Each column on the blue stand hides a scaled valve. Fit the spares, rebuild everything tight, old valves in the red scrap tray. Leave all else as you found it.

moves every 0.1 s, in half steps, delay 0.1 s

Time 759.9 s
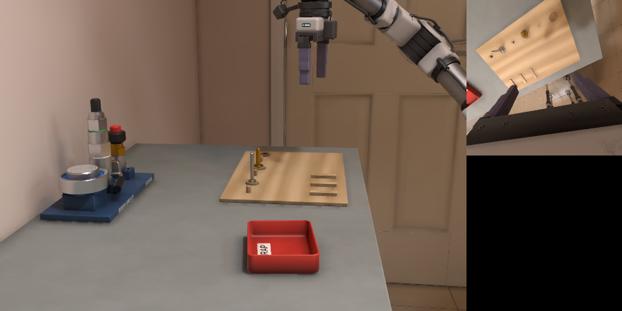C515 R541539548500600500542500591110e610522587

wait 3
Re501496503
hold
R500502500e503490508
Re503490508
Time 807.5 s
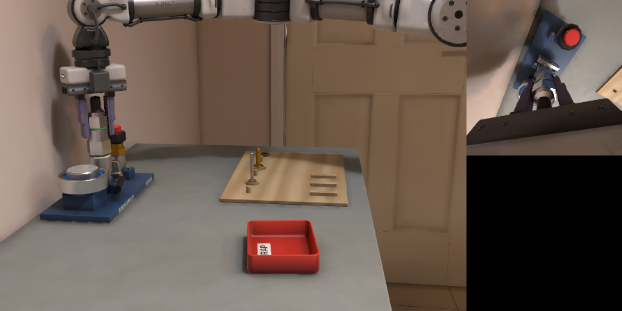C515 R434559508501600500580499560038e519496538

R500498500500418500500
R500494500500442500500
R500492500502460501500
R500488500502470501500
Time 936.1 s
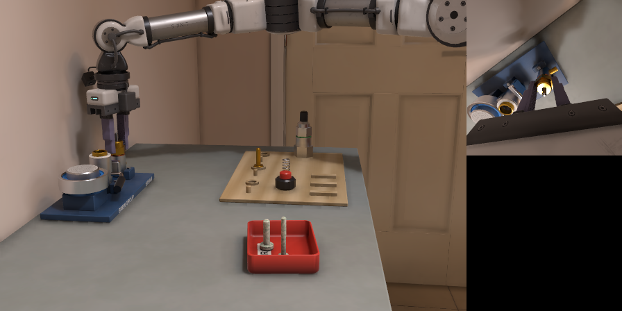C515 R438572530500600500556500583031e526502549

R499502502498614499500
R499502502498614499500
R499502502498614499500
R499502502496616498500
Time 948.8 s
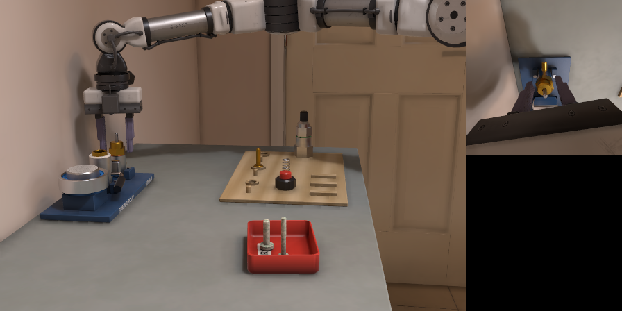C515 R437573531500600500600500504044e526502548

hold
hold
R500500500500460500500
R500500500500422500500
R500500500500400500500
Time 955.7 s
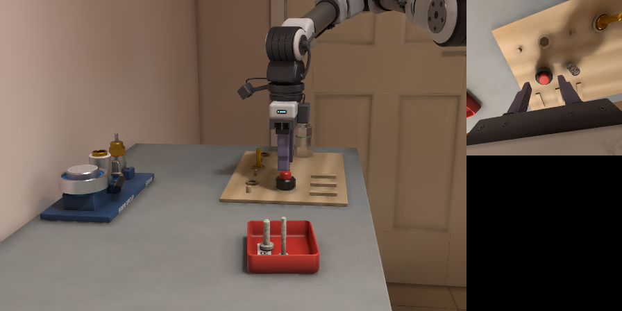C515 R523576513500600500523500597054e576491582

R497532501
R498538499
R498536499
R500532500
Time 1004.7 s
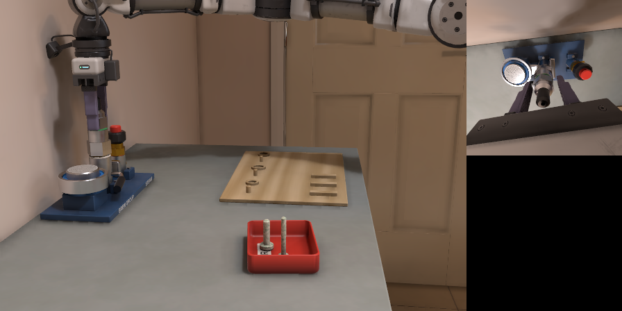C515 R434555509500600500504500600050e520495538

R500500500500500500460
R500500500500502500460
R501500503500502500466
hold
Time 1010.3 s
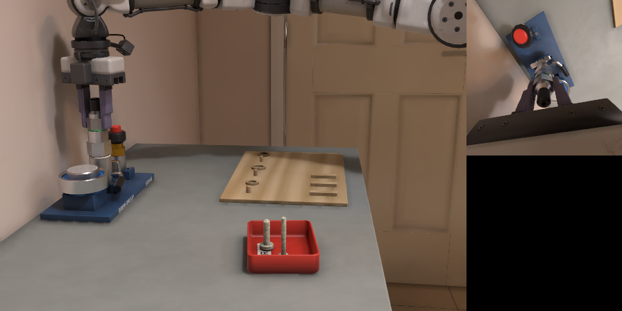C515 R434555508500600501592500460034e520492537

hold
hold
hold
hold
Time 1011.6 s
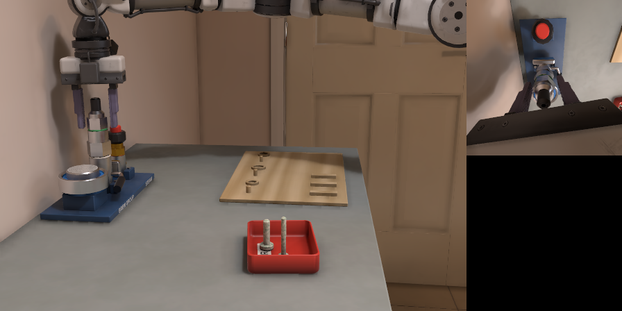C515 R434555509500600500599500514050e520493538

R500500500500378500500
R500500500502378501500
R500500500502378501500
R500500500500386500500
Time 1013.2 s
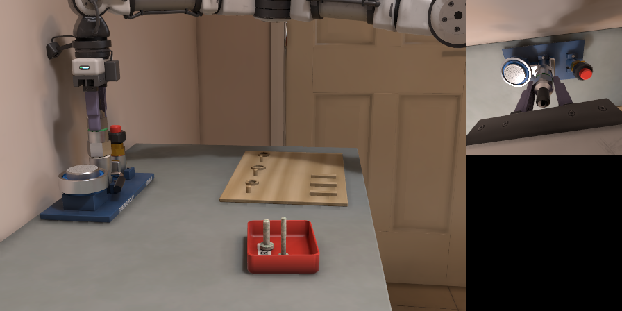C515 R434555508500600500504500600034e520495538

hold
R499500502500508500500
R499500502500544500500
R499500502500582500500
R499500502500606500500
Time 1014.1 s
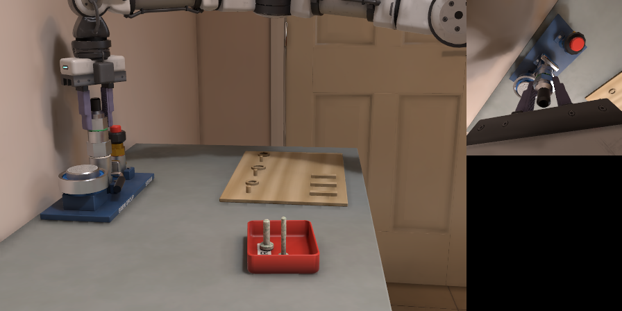C515 R434555508500600500578500563034e520493538

R501500503498614499500
R501500503498614499500
R503500504498610499500
R503500504498590499500
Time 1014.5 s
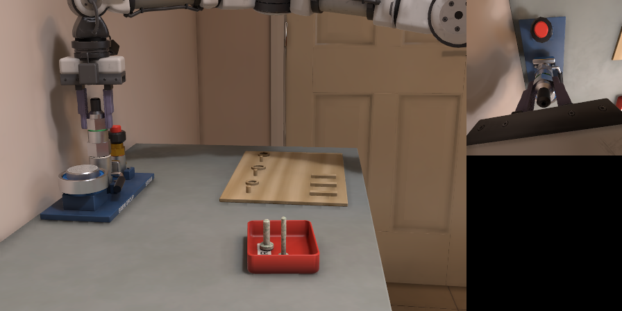C515 R434555508500600501600500491034e520491537

R503500504498562499516
R503500504498532499500
R503500504498514499500
hold
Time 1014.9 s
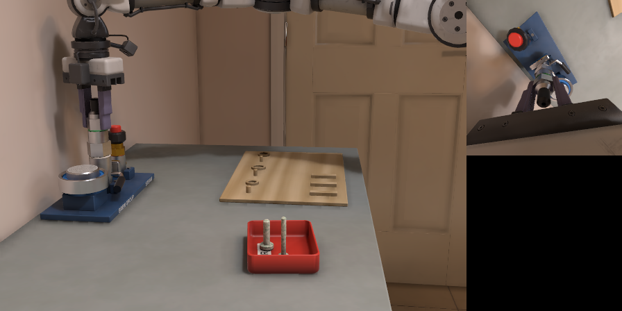C515 R434555508500600501585500448034e520490537

hold
hold
R501500498500492500500
R501500498500452500500
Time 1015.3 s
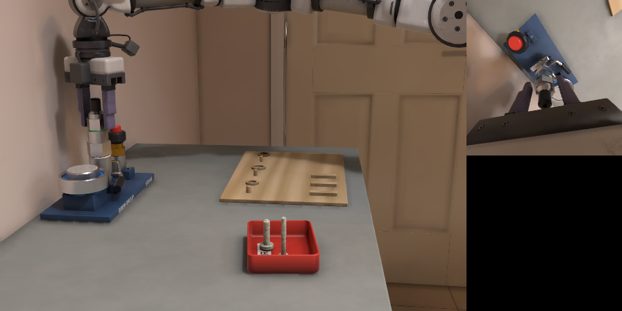C515 R434555509500600500584500446050e520490538

R500500500500410500500
R500500500500384500500
R500500500500380500500
R500500500500378500500
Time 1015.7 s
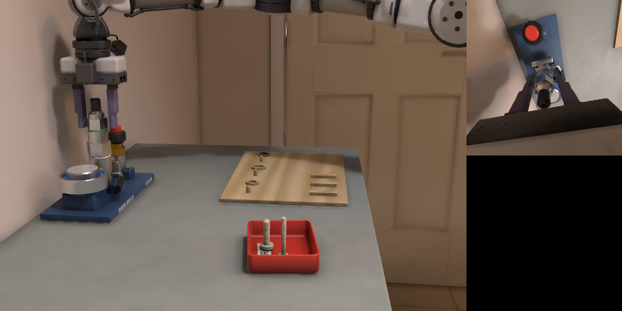C515 R434555509500600500600500493050e520492538

R500500500502378501500
R500500500501378503500
R500500500500378500500
R500500500500378500500
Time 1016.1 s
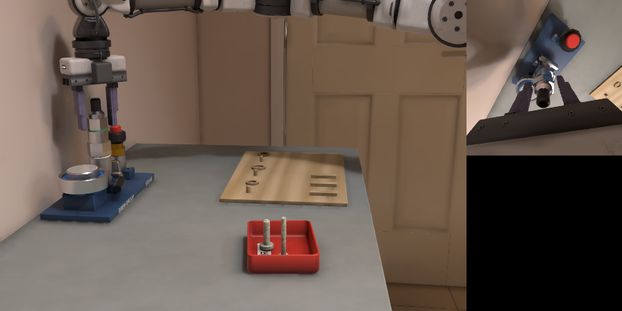C515 R434555508500600500572500570050e520493538

R500500500502386501500
R500500500502424501500
R500500500500468500500
hold
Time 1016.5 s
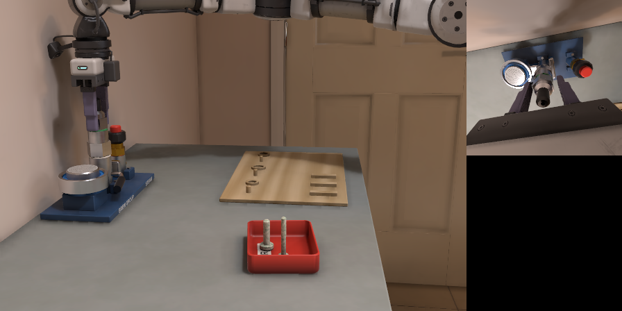C515 R434555509500600500507500600050e520494538

R500502500500500500460
R500500500500500500460
R500500500500500500460
R500500500500500500460
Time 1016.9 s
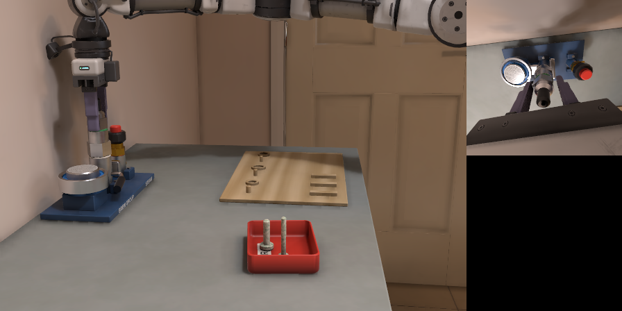C515 R434555508500600500504500600040e520494538

hold
hold
R499500502500508500500
R499500502500544500500
R499500502500584500500
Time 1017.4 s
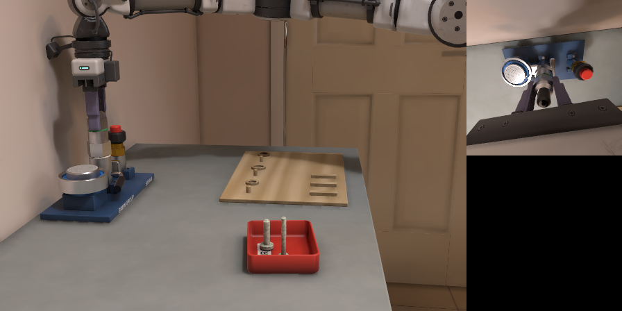C515 R434555508500600500506500600034e520494538

R501500503498608499500
R501500503498612499500
R501500503498614499500
R501500503498614499500
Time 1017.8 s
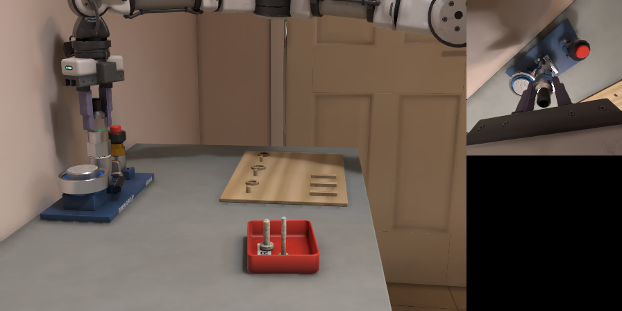C515 R434555508500600500556500583034e520493538

R501500503498614499500
R501500503498614499500
R501500503498614499500
R503500504498610499500
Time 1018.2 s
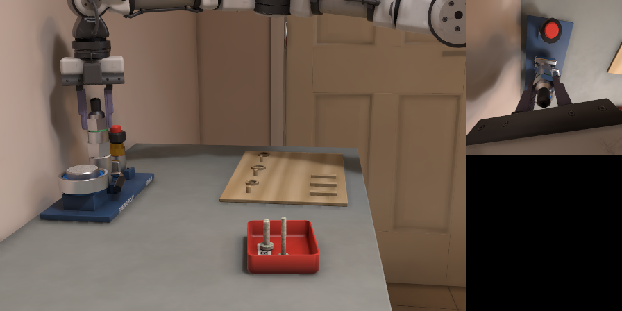C515 R434555508500600501599500510034e520492537

R503500504498588499500
R503500504498562499516
R503500504498534499500
hold
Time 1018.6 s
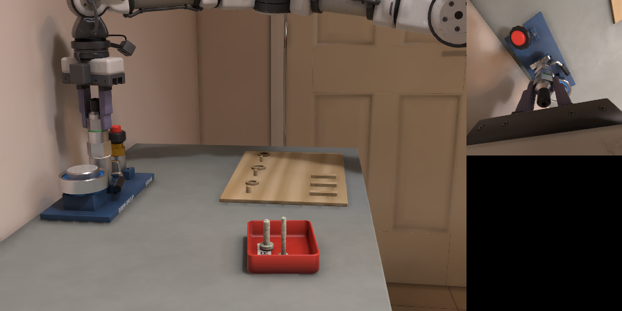C515 R434555508500600501588500452034e520491537

hold
R501500498
hold
R501500498500492500500
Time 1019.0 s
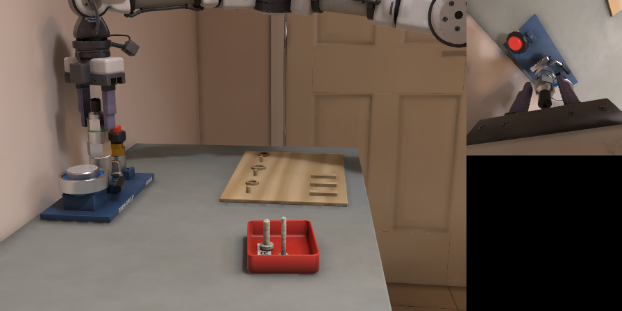C515 R434555509500600500584500446050e520491538

R500500500500454500500
R500500500500410500500
R500500500500384500500
R500500500499378502500
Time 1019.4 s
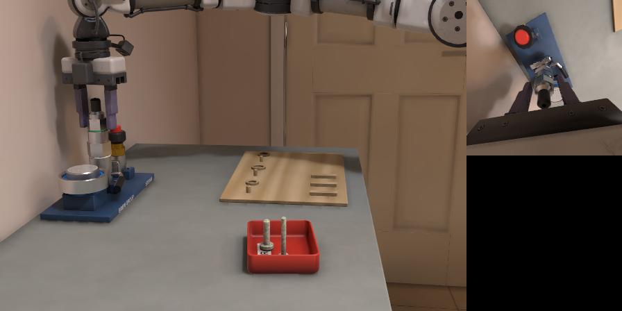C515 R434555509501600500596500473050e520492538

R500500500499378502500
R500500500502378501500
R500500500502378501500
R500500500502378501500
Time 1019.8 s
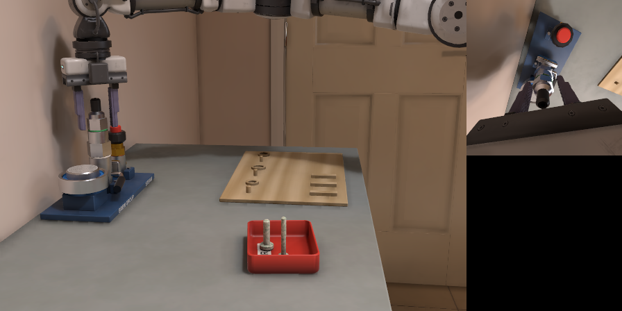C515 R434555509500600500585500553050e520493538

R499500502500378500500
R500500500500386500500
R500500500500424500500
hold
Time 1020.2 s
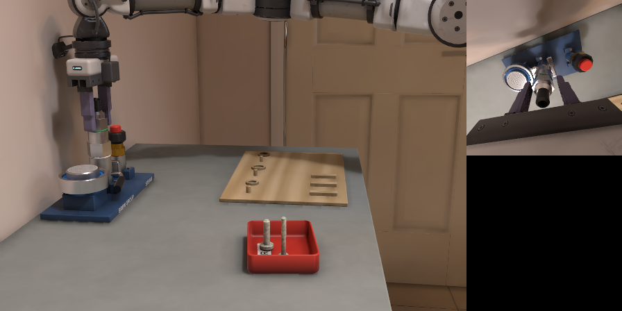C515 R434555509500600500528500596050e520495538

R500500500500494500500
R500500500500500500460
R500500500500500500460
R500500500500500500460
hold
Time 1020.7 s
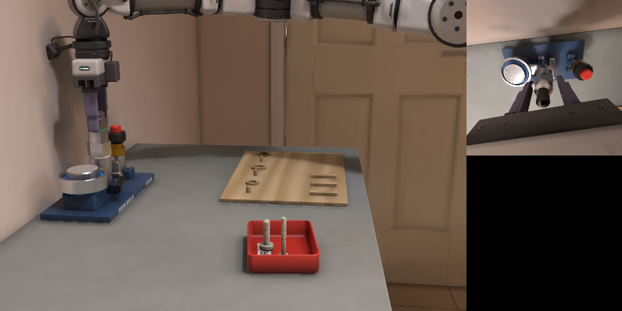C515 R434555509501600500504500600050e520495538

hold
R500500500500500500461
hold
hold
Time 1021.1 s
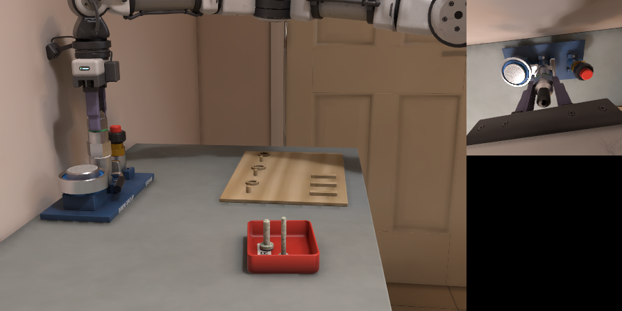C515 R434555508501600500504500600034e520495538

R499500502500508500500
R499500502500546500500
R499500502500586500500
R499500502500612500500
R499500502500616500500
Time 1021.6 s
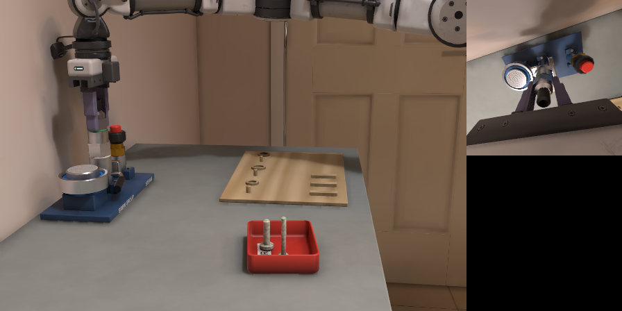C515 R434555508500600500523500597034e520495538

R499500502498618499500
R501500503498618499500
R501500503498618499500
R501500503498614499500
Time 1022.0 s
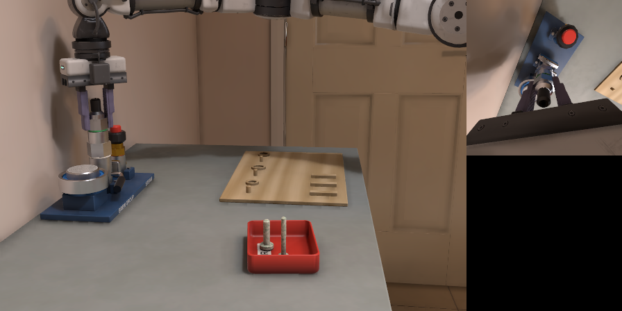C515 R434555508500600500590500544034e520493538

R501500503498592499500
R503500504498564499516
R503500504498534499500
hold
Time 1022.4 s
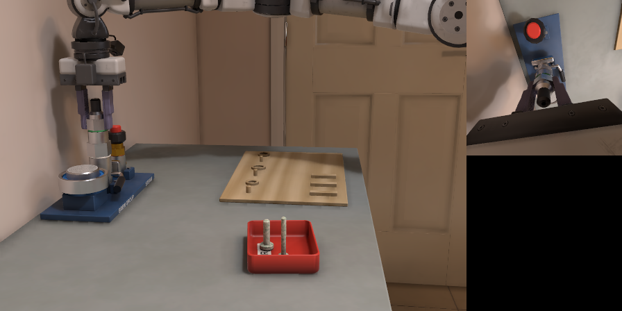C515 R434555508500600501599500483034e520493537

hold
hold
hold
hold
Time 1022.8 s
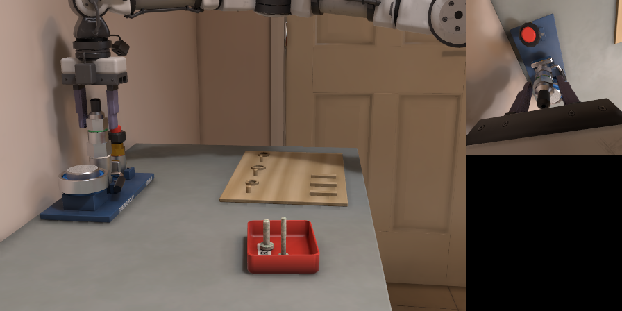C515 R434555509500600500597500477050e520492538

hold
hold
R500500500500462500500
R500500500500422500500
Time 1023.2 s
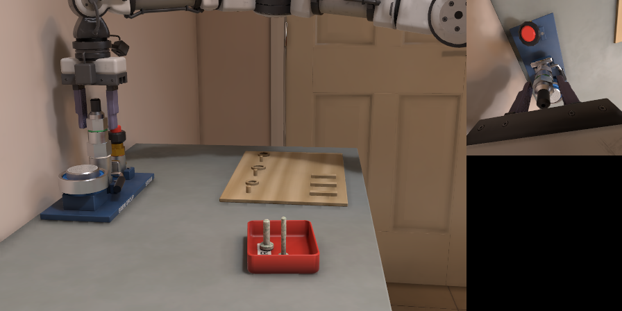C515 R434555508500600500598500478050e520493538

R500500500500400500500
R500500500500398500500
R500500500502398501500
R500500500501404503500
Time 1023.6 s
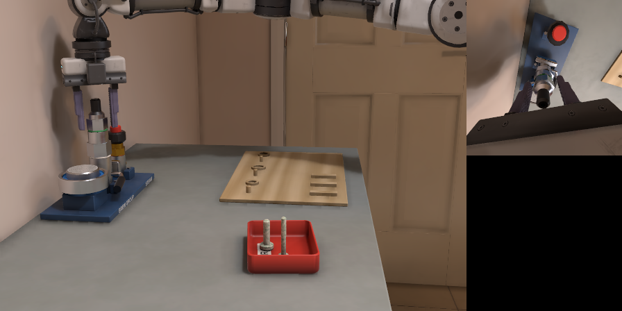C515 R434555508501600500590500544050e520494538

R500500500500438500500
R500500500500474500500
hold
R500500500500500500460
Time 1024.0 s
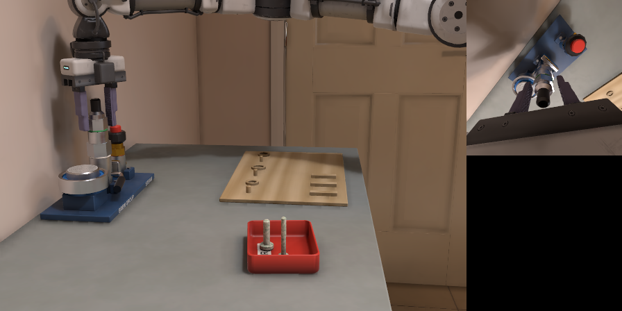C515 R434555508500600500568500573050e520494538

R501500503500500500460
R500500500500500500460
R500500500
R500500500500500500460
R502500501500500500466
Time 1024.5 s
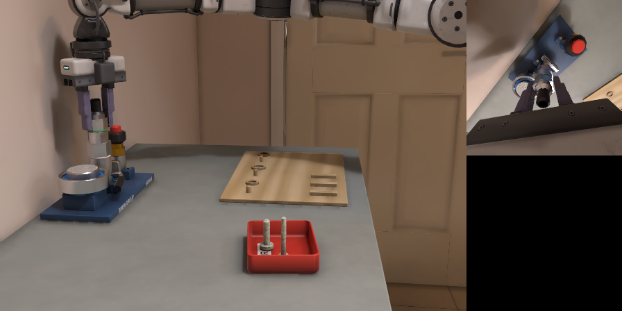C515 R434555508500600500568500573034e520494538

R502500501500506500500
R502500501500536500500
R502500501498570499500
R502500501498590499500
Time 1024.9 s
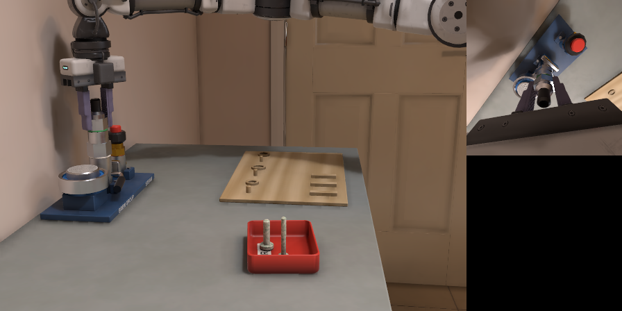C515 R434555508500600500574500567034e520494538

R502500501498594499500
R502500501498586499500
R502500501498574499500
R502500501498558499500e504492502
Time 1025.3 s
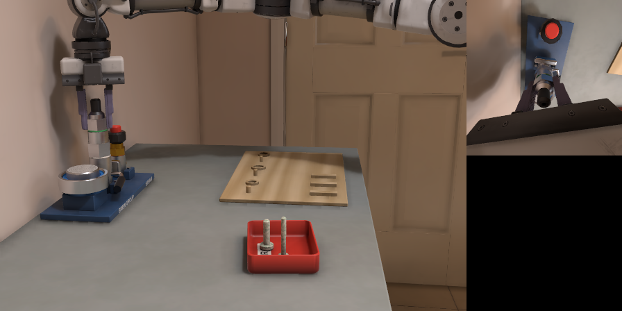C515 R434555508500600501598500520034e520493538

R502500501498544499500
R502500501498530499500
R502500501498522499500
hold
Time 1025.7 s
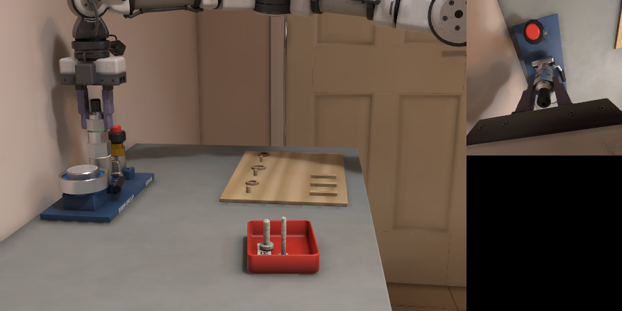C515 R434555508500600501599500483034e520492537

R504500502498508499500
hold
hold
R502500501498516499500
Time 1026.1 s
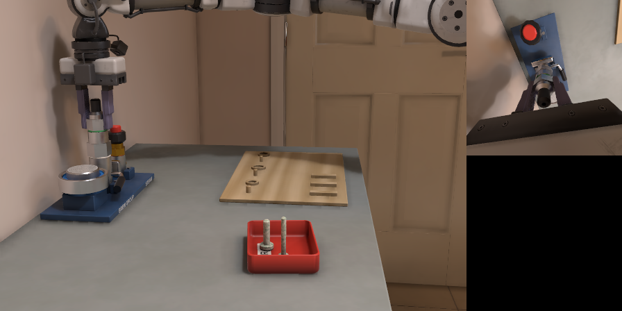C515 R434555508500600501598500479034e520492537

R502500501498524499500
R502500501498522499500
hold
hold
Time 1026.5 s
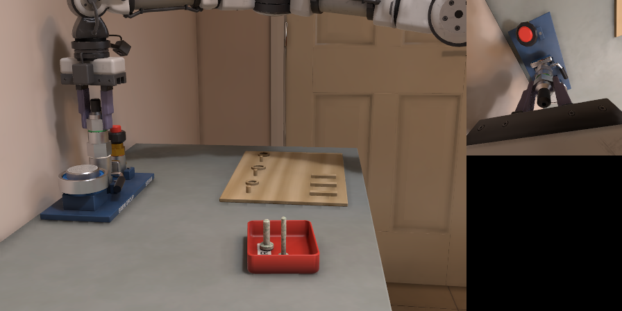C515 R434555508500600501595500470034e520492537

R504500502498516499500
R504500502498522499500
R504500502498520499500
hold
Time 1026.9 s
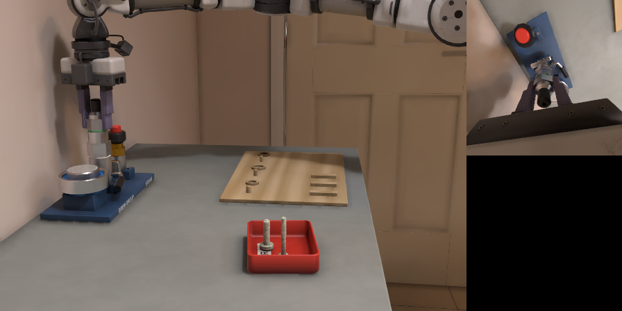C515 R434555508500600500593500464034e520492537

hold
R504500502498508499516
hold
hold
hold
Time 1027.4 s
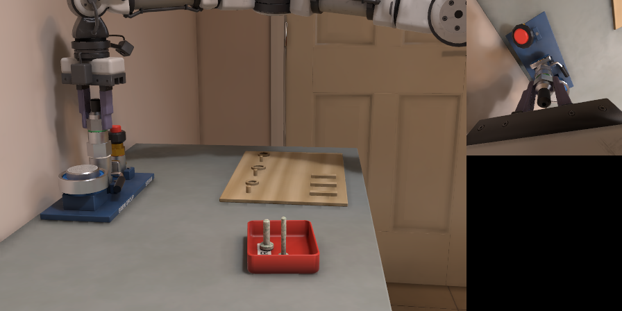C515 R434555508500600500592500461034e520492537

hold
R500500500
R498498499500502500500
R498478499
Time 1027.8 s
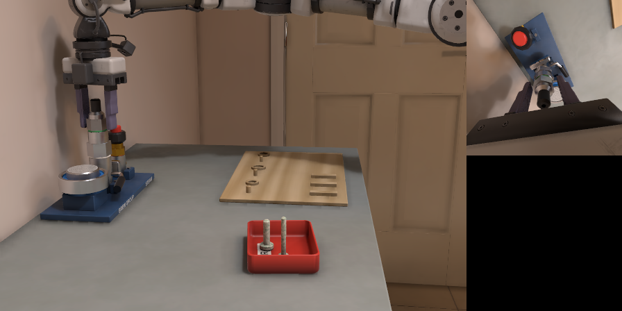C515 R434555509500600500591499459050e520492538

R500450500
R500416500
R504396500500500500520
R521390497
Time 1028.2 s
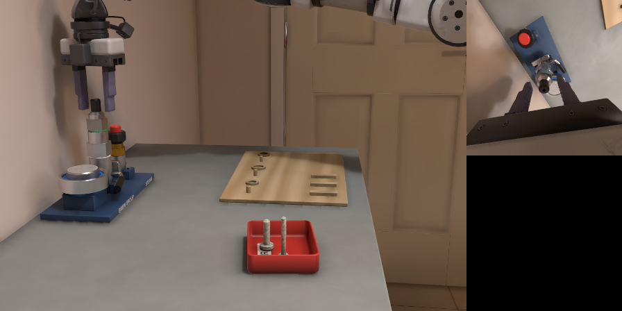C515 R434544509500600500591500459050e520488537

R542398496
R565412494
R577428493
R568456493
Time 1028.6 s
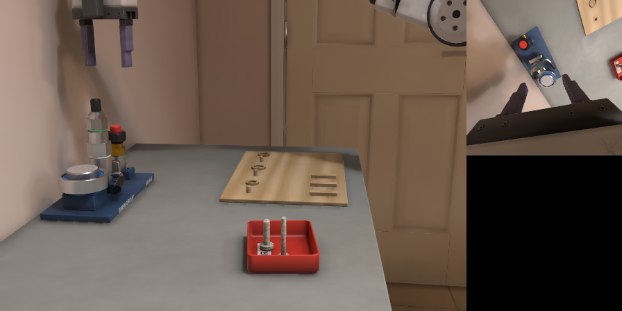C515 R443524508500600500591500459070e525476541

R546480496
R523498498
hold
hold
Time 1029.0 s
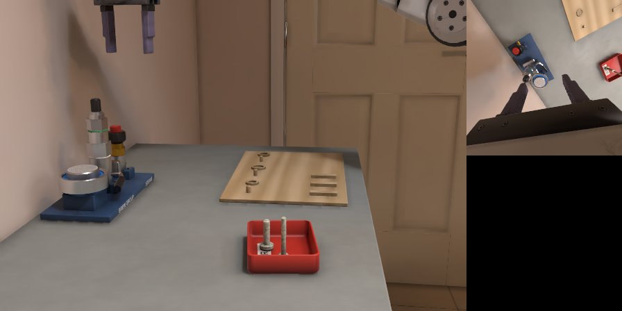C515 R451520507500600500591500459070e532471547

hold
hold
hold
R501500498
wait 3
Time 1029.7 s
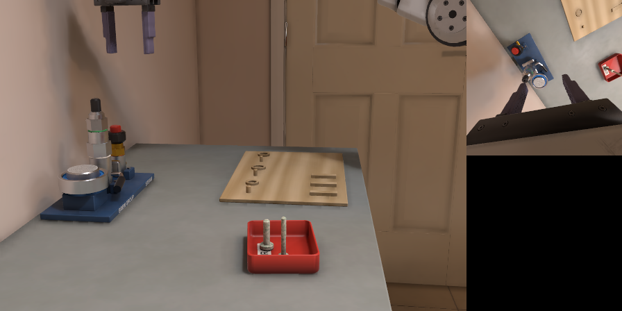C515 R452520507500600500591500459070e532472547

hold
hold
hold
hold
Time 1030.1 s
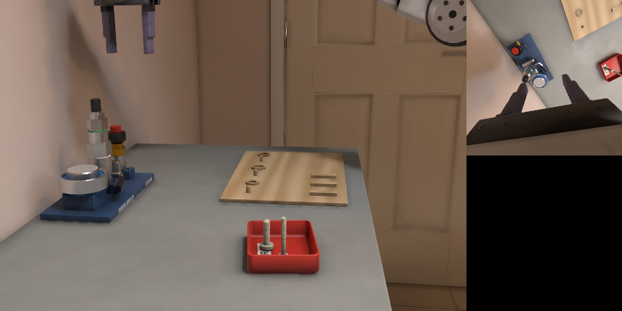C515 R452520507500600500591500459070e532472547

hold
hold
